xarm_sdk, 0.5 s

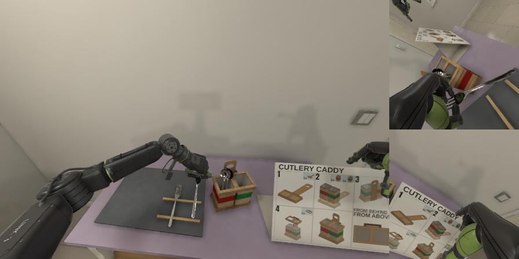R 387 -473 329, 0 0 -100, 98 -17 0, 68, tips 15 -10 124, 15 102 125, 6 43 74, -10 41 66, -21 40 59. L 510 -5 152, 24 -3 -97, 12 99 0, 9, tips 17 -29 106, 18 -64 108, 6 -43 69, -10 -41 61, -21 -40 56. Camera 113 1 630, 86 3 -51, 3 -100 0
right.set_servo_cartesian([387.0, -473.3, 329.1, 179.9, -0.1, 80.0])
right.set_gripper_position(605)
right.move_thumb(14.9, -10.5, 123.6)
right.move_index(15.4, 102.2, 124.9)
right.move_middle(6.3, 43.4, 74.2)
right.move_ring(-9.7, 40.5, 66.1)
right.move_little(-21.2, 39.6, 59.5)
left.set_servo_cartesian([509.7, -5.1, 152.1, -179.9, 13.8, 173.1])
left.set_gripper_position(83)
left.move_thumb(17.3, -29.2, 106.5)
left.move_index(17.6, -63.7, 108.0)
left.move_middle(6.2, -43.4, 69.1)
left.move_ring(-9.7, -41.3, 61.3)
left.move_little(-21.4, -39.6, 55.7)

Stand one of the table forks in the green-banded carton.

right.set_servo_cartesian([387.2, -473.4, 329.0, 179.9, -0.1, 80.1])
right.move_thumb(15.6, -10.3, 123.6)
right.move_index(14.9, 103.0, 124.6)
right.move_middle(6.3, 43.5, 74.3)
right.move_ring(-9.7, 40.7, 66.0)
right.move_little(-21.4, 39.6, 59.0)
left.set_servo_cartesian([511.2, -73.1, 241.9, -179.9, 33.9, 171.6])
left.set_gripper_position(0)
left.move_thumb(17.4, -31.8, 105.0)
left.move_index(18.2, -60.3, 106.3)
left.move_middle(6.2, -43.4, 69.6)
left.move_ring(-9.8, -41.4, 61.1)
left.move_little(-21.0, -39.5, 56.0)
